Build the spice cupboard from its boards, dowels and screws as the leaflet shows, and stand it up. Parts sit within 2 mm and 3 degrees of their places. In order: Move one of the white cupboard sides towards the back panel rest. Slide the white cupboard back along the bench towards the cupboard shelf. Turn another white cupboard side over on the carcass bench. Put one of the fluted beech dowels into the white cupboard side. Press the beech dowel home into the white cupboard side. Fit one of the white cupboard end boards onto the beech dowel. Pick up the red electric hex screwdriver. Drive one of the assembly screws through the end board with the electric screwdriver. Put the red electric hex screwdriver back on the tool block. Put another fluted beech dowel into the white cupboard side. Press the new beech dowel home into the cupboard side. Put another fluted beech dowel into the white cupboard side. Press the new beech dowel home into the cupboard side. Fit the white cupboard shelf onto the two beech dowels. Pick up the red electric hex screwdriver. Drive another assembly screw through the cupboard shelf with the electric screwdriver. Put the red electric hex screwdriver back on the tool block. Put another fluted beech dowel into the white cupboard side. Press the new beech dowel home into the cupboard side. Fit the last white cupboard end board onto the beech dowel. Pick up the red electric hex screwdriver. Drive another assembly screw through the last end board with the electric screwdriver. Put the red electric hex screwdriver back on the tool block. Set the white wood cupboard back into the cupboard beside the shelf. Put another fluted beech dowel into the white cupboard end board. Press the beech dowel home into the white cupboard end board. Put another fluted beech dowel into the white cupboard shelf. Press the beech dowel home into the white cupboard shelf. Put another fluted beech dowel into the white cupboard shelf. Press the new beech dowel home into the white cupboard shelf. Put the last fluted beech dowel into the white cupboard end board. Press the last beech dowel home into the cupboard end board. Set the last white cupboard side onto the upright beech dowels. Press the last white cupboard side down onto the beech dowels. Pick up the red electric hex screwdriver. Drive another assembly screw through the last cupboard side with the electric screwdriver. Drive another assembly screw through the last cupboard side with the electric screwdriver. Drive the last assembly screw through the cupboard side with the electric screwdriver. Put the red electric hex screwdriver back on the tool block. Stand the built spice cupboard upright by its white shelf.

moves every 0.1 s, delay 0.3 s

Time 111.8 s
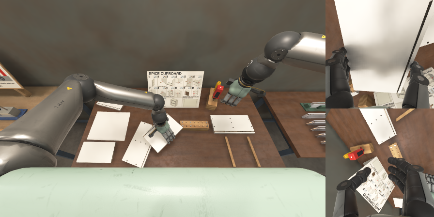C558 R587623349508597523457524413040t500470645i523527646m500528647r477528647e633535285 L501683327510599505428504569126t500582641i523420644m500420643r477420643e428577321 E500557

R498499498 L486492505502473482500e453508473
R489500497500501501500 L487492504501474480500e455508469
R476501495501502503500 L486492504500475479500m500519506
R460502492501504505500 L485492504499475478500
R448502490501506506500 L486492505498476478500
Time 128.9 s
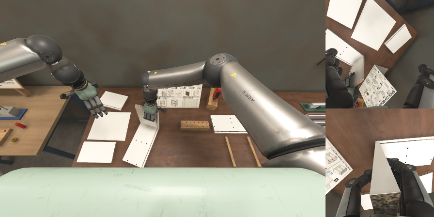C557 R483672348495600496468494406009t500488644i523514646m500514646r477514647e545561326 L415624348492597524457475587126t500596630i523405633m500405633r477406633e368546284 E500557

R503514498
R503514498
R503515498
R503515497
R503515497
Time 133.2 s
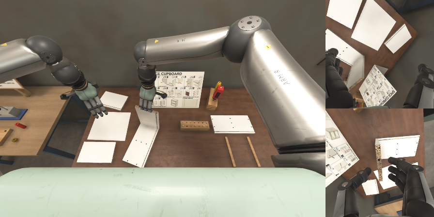C558 R483638347496600495468494406040t500471645i523528647m500528647r477528647e551539326 L415624348492597524457475587126t500594632i523408635m500407635r477408635e368546284 E500557

hold
hold
L502498498t500497500i500502500m500502500r500503500
L502496499t500495500i500506500m500506500r500507501
Lt500492500i500509500m500509500r500509500
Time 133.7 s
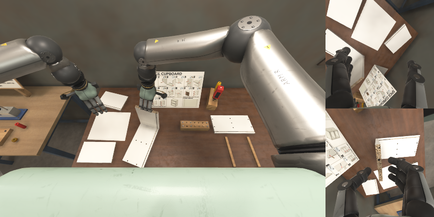C558 R483638347495600495468494406040t500471645i523528647m500528647r477528647e551539326 L415624348492597524457475587126t500576645i523426646m500426646r477425646e368546283 E500557

L501498499t500490500i500510500m500510500r500510500
Lt500489500i500510500m500510500r500511500
Lt500491500i500510500m500510500r500511500
Lt500493500i500511500m500511500r500511500
Lt500494500i500511500m500511500r500511500
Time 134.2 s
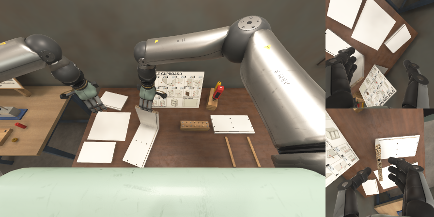C558 R483638347495600495468494406040t500471645i523528647m500528647r477528647e551539326 L415624348492597524457475587112t500566645i523437647m500437647r477437647e368546284 E500557

L501499498t500494500i500511500m500511500r500511500
Lt500493499i500511500m500511500r500512500
Lt500492499i500510500m500505500r500505500
Lt500491500i500505500m500505500r500505500
L501499499t500490500i500504500m500504500r500503500
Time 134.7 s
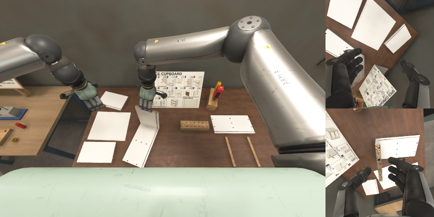C558 R483638347495600495468494406040t500471645i523528647m500528647r477528647e551539326 L415624348492597524457475587086t500556646i523452647m500453647r477453647e368546283 E500557

Lt500494500i500501500m500500499r500501500
Lt500489499i500508499m500507499r500507499
Lt500501500i500501500m500502500r500502500 B502495498
Lt500499500r500501500 B505486493
Lt500497500i500499500m500501500r500500501 B508476487
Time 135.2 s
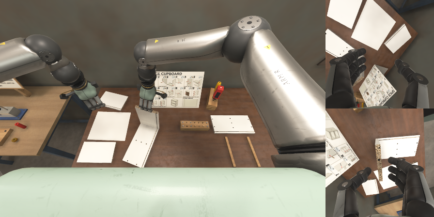C558 R483638347495600495468494406040t500471645i523528647m500528647r477528647e551539326 L415624348492597524457475587069t500546645i523460647m500459646r477459647e368546283 E500557

Lt500497500i500498500m500499500r500499500 B511466482
B515457477
B517449473
B518444469
B519440467
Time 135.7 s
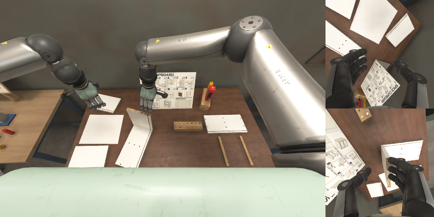C557 R485638348496600496468494406040t500471645i523528647m500528647r477528647e551539327 L417624349493597524457475587063t500542645i523462647m500461646r477461647e367546283 E500557

B520438466
B520438467
R501499498 B520438467
B519441468
B518446470
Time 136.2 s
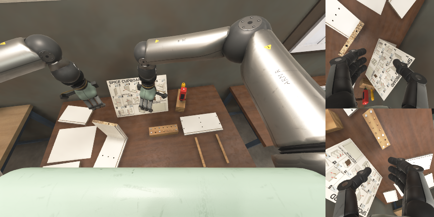C558 R483638347495600495468494406040t500471645i523528647m500528647r477528647e547539326 L415624348492597524457475587063t500541645i523461647m500461646r477461646e364546280 E500557

B516454475
B513461479
B509471484
B506481489
B503492495
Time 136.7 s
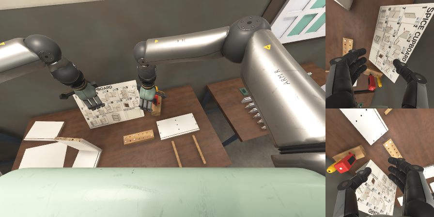C558 R482638347495600495468494406040t500471645i523528647m500528647r477528647e547539325 L414623347492597523457475587063t500541645i523461647m500461646r477461646e363546281 E500557

hold
hold
R508498499 L507504504499496498500e507497512 B500500500
R523496499502501500500 L521507510499490497500e516493524
R540495500503502499500 L536511518498484496500e525488535
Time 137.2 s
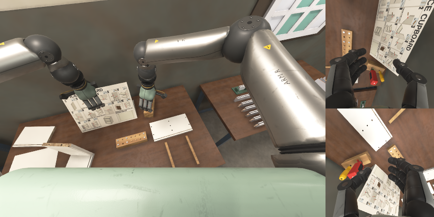C558 R483638347495600495468494406040t500471645i523528647m500528647r477528647e551539326 L415623348492597524457475587063t500541645i523461647m500461646r477461646e367546283 E500557

R550494499503502499500 L545514523497480495500e536484543
R554492499504501498500 L548517526496476495500e545485547
R556491498505502498500 L548519527496474494500e547497544
R556491497505502498500 L547520527496474494500e549510540
R558491497504502497500 L549521527496473495500e553512537
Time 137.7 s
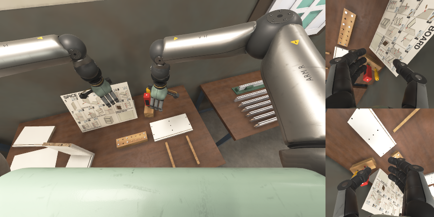C558 R500636347497600500466499406040t500471645i523528647m500528647r477528647e565536326 L430630357494598517434483573063t500541645i523461647m500461646r477461646e378541297 E500557

R559491498504502497500 L551521528496473495500e560510534
R560491499505502498500 L551520528496474496500
R559492498505502498500 L546517525496477497500
R559492497504502498500e545495473 L539515521497480498500
R558491498504502498500e540496471 L526511514498486498500e541511509
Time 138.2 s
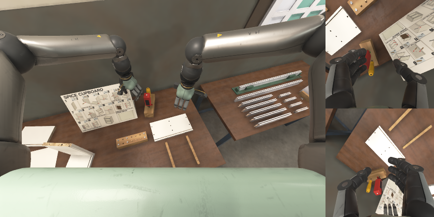C558 R531631347501600509462509408040t500471645i523528647m500528647r477528647e592531319 L457642372498600506405496532063t500541645i523461647m500461646r477461646e406543319 E500557

R557490498505502497500e540499468 L516506508499491499500e531503505
R555491497505502497500e538503466 L506502504500495499500e517501503
R554491498505503498500e536505464
R550492498504502498500e530506466
R541494498503502498500e523507472
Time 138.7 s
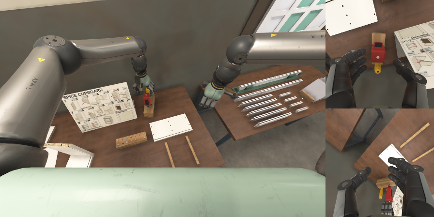C558 R563627347505598518460518410040t500471645i523528647m500528647r477528647e617529303 L473648381500600499400500504063t500541645i523461647m500461646r477461646e430549326 E500557

R529495499e514505481
R519496499502501499500
R508498499
R501498499
hold
